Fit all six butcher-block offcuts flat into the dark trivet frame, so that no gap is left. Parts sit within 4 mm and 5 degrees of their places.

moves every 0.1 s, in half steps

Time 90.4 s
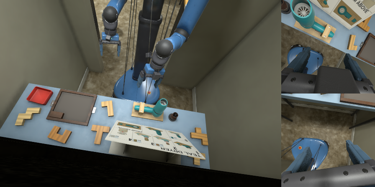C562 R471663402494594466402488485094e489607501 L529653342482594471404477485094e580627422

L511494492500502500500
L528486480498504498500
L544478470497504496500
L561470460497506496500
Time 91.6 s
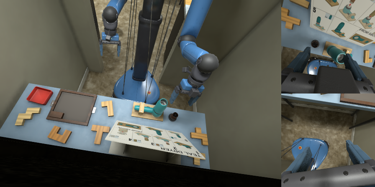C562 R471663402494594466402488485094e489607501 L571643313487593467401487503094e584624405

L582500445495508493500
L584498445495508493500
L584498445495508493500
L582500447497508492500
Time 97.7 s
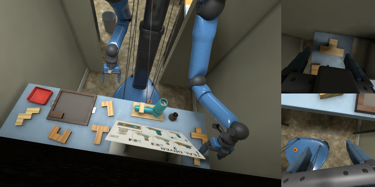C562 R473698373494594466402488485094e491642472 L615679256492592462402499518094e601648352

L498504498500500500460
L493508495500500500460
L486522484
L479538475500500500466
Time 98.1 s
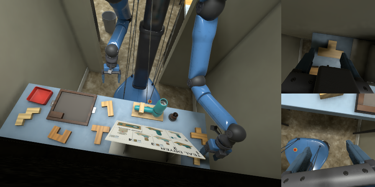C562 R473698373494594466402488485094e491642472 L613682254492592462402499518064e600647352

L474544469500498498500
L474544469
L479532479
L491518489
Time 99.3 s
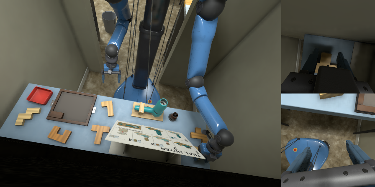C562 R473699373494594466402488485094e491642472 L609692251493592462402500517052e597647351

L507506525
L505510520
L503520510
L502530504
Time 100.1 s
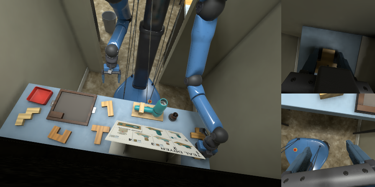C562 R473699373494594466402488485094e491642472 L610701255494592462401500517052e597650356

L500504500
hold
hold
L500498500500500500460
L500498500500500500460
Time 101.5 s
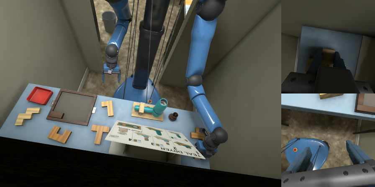C562 R473699373494594466402488485094e491642472 L610701255494592462401500517033e597650355

L500484502
L499462506
L498442516
L496438543
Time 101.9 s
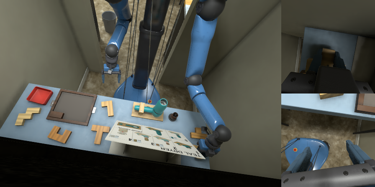C562 R473699373494594466402488485094e491642472 L610693257494592462401500517033e597651357

L495446571502500500500
L494460592502500498500
L491472600502498498500
L489478604
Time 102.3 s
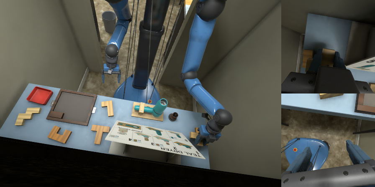C562 R473699373494594466402488485094e491642472 L609685272495592462401501516033e595658370

L491478602504500498500
L491480602
L491480602
L491480604502498498500
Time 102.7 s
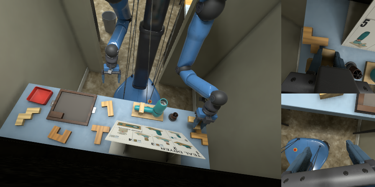C562 R473699373494594466402488485094e491642472 L607679297497593463401503516033e591662387

L491480604
L489484604504500498500
L485490603504500498500
L477502600
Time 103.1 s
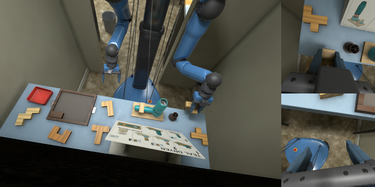C562 R473699373494594466402488485094e491642472 L605676317499593464401504515033e587664406

L466514595502500498500
L454534581502500498500
L448550563502498498500
L452552547
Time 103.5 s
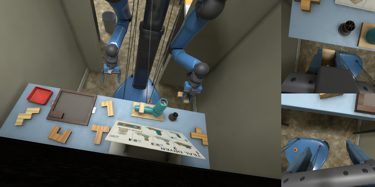C562 R473699373494594466402488485094e491642472 L595682338501594465401506514033e583659430

L462544533
L478530519
L491516507
L496506502
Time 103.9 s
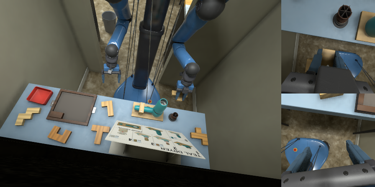C562 R473699373494594466402488485094e491642472 L590689343501594465401506514033e586656440

L498502500
hold
hold
hold
B500495500
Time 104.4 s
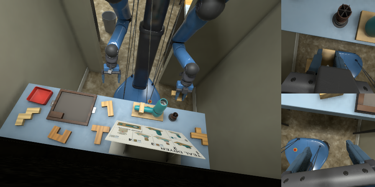C562 R473699373494594466402488485094e491642472 L590690343501594465401506514033e586656440

B500487500
B499477500
B499468500
B499460500
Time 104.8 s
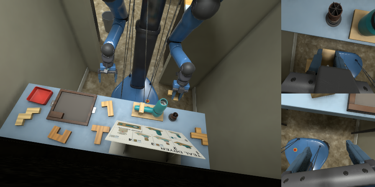C562 R465698374494594466402488485094e482642473 L582690344501594466401506514033e577656441

B499455500
B498451500
B498449500
B499449500
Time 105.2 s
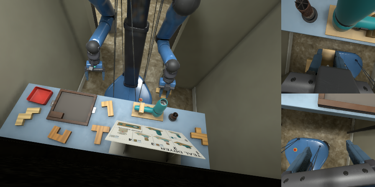C562 R446699377494594466402488485094e461642476 L563690346501594465401506514033e556656444

B499451500
B499454500
B499459500
B499466500
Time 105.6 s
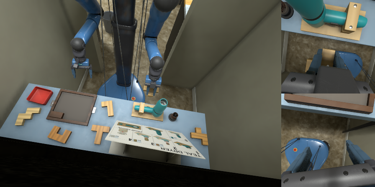C562 R422699380494594466402488485094e440642478 L539690349501594465401507514033e536656447

B499474500
B499482500
B500491500
hold
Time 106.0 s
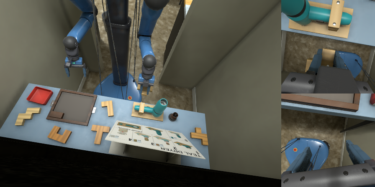C562 R414699381494594466402489485094e432642480 L530690351501594465401507514033e527656448

hold
hold
hold
hold
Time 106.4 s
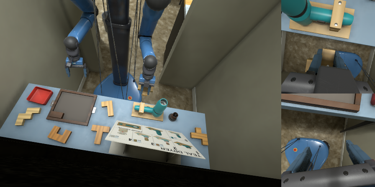C562 R415698381494594466402488485094e432642480 L532690350501594465401506514033e528656448

R498506500 L498492500 B500500500
R500512500500496502500 L496486501
R502510504501482506500 L481476496
R503506510502464512500 L461472491
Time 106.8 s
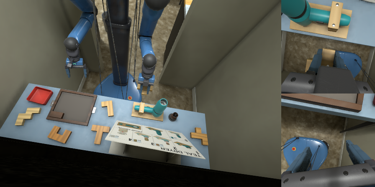C562 R415700381494594466403487482094e432642480 L530688351501594465401506514033e529656447

R504502514502448518500 L432480487500500502500
R502500516505440522500 L407492482
R502500516505436524500 L396498479498500502500
R502500516503434524500 L394500479
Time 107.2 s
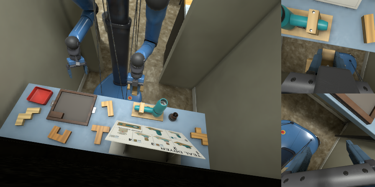C562 R415701385494594466424474440094e432639483 L511684347501594465401506514033e540660435

R504500518503432524500 L395500481499500504500
R504500518505434524500 L395498481
R504500516505434524500 L397498481
R504500516503436522500 L394500479501502504500
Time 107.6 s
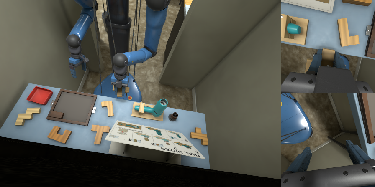C562 R416701388494594467469466411094e432636486 L488684343499593464401505513033e536663418

R502500514502446518500 L394500479499502504500
R502500512504456516500 L396500479
R503500506501472510500 L398500479498500502500
R500500502501486504500 L397498481499500504500
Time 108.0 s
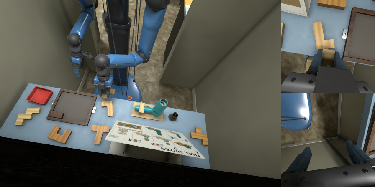C562 R417701391495594466504467406094e432634488 L465684338498593463401503514033e523664405

R500500502 L397498481
L396500479
R500500500500500500500 L398508479500500502500
L407518482499500504500
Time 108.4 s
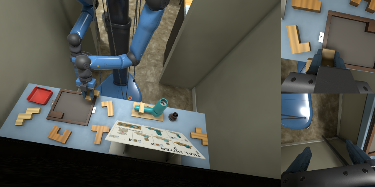C562 R417701391495594467506467406094e433634488 L442685334497593462401502513033e507660396

L432534487
L461546493
L486538498
L498520500
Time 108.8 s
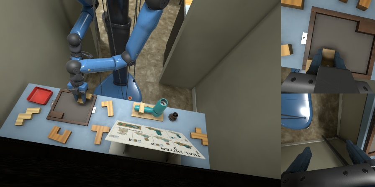C562 R417701391495594467506467406094e433634488 L432693332496592462401501513033e501658394

L502508500
hold
hold
hold
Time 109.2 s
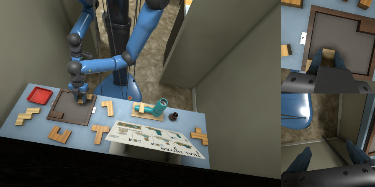C562 R417701391495594467506467406094e433634488 L432694332495592462401500513033e502658394

L502500500
L504502499
L504506499
L502510500
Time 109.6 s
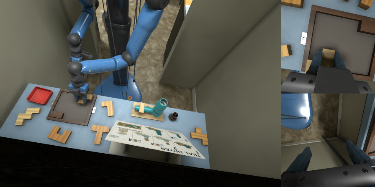C562 R417701391495594467506467406094e433634488 L432695332495592462401500513033e502658394

L500514500
L500514500
L500514502
L502512504
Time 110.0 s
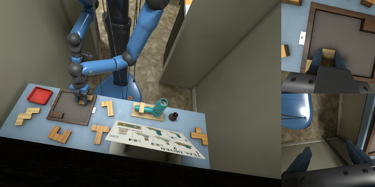C562 R417701391495594467506467406094e433634488 L432698332495592462401500513033e503659395

L502510504
L502506502
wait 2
L500500502500500500519
hold
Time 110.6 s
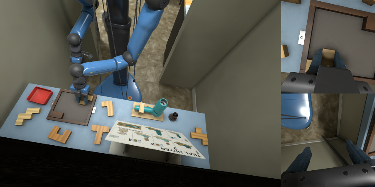C562 R417701391495594467506467406094e433634488 L433700332495592462401500514033e503659395

hold
hold
L500500502
hold
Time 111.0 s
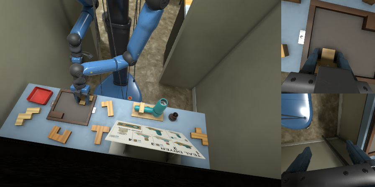C562 R417701391495594467506467406094e433634488 L433700333495592462401500514052e503659395

hold
hold
L500494500
L500484498
L499466494
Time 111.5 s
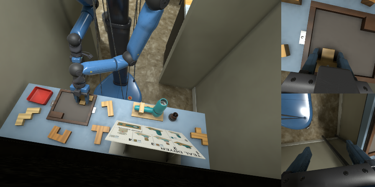C562 R417701391495594467506467406094e433634488 L433697333495592462401501514052e503659395

L496450484
L488452455500504500500
L480466426500508500500
L476484410500510500500
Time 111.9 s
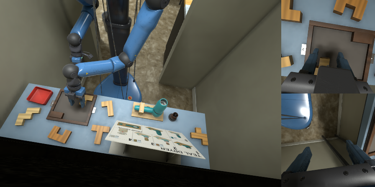C562 R417701391495594466506467406094e433634488 L429689321494592462402500518052e498656389

L476496406500510500500
L476498406500510500500
L476498408500510500500
L476500408498510502500
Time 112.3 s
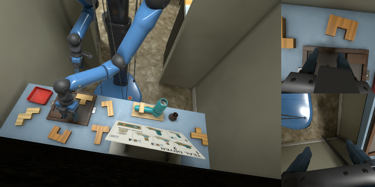C562 R417701391495594467506467406094e433634488 L424689300491592463403501525052e489647376

L476500410498508502500
L480504424498508500500
L484508440498506500500
L491510465
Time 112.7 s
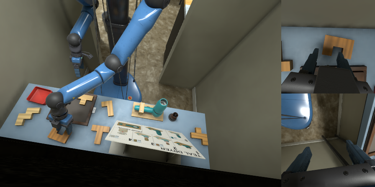C562 R417701391495594467506467406094e433634488 L420690285489592463404500530052e483637364

L494508487500502502500
hold
L500500500
hold
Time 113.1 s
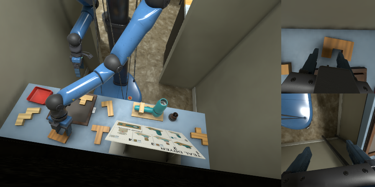C562 R417701391495594467506467406094e433634488 L419691284488592463405500530052e483635363

hold
L500510498
L500522498
L500530500500498498500
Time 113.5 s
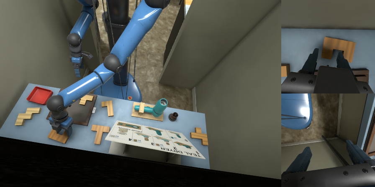C562 R417701391495594467506467406094e433634488 L419693284488592463405500530052e482635363

L500534500
L500530500
L500524500
L500516500
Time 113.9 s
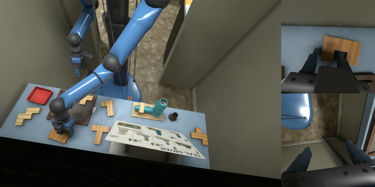C562 R417701391495594467506467406094e433634488 L419700284489592463404501530052e481633362

L500510500
hold
hold
L500498500500500500460
L500500500500500500460
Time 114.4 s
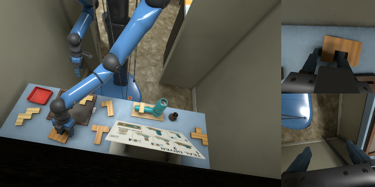C562 R417701391495594467506467406094e433634488 L419701284489592463404501530052e481633362

L500500500500500500460
L500500500500500500460
L500498500500500500466
hold
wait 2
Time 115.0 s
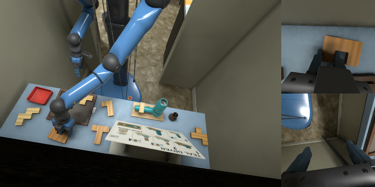C562 R417701391495594467506467406094e433634488 L419701284489592463404501530033e481633362

L500492500
L500482502498502502500
L498464512500512502500
L491450527500524500500
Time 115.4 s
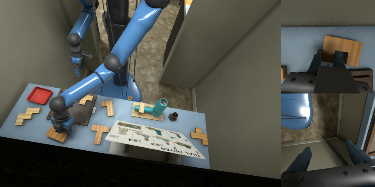C562 R417701391495594467506467406094e433634488 L419695286486592464407500536033e483635363

L484458548500544500500
L479476569500564500500
L474490578500572500500
L474498580500574500500
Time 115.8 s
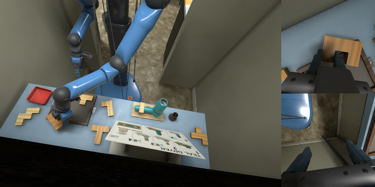C562 R417701391495594467506467406094e433634488 L414691301471592474433500574033e488644370

L474500578500574500500
L474502578502574500500
L474502578502572500500
L474504576500570500500
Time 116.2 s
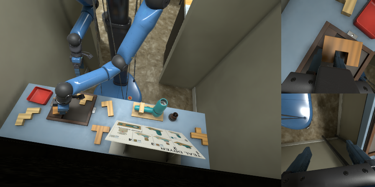C562 R417701391495594467506467406094e433634488 L409691316462592491476500597033e490647375

L478508565500560500500
L484512550500548500500
L490514532500530500500
L496512513500512500500
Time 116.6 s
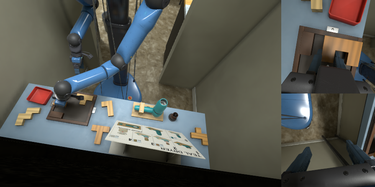C562 R417701391495594467506467406094e433634488 L406694327462592504513501599033e489647376

hold
L500500500502500500500
hold
hold
L502500500
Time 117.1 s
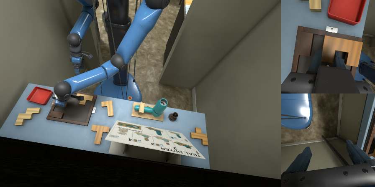C562 R417701391495594467506467406094e433634488 L405694327462592505514500599033e489647376

L502502500
L502506500
L500510500
L500514500
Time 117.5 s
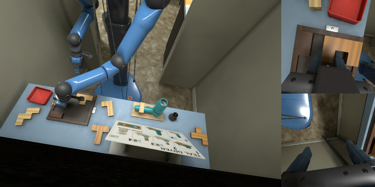C562 R417701391495594467506467406094e433634488 L406696327462592505513500599033e489647376

L500514500
L498514502
L496512502
L496508502
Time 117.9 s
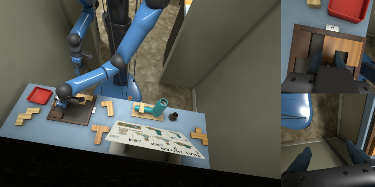C562 R417701391495594467506467406094e433634488 L405699327462592505513500599033e489647376

L498504502
hold
L500500500
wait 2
L500500500500500500519
hold
